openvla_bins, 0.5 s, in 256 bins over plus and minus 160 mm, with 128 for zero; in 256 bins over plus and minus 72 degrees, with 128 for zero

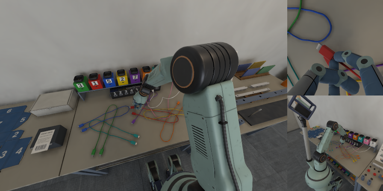R -63 84 720, -39 64 66, 91 17 38, 13, tips 0 28 102, 9 1 145, -7 1 144. Base. Camera 644, 0 -66 -75

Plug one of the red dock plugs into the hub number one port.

108 122 122 129 79 72 0 128 128 128 128 128 128 128 128 128 128 128 128
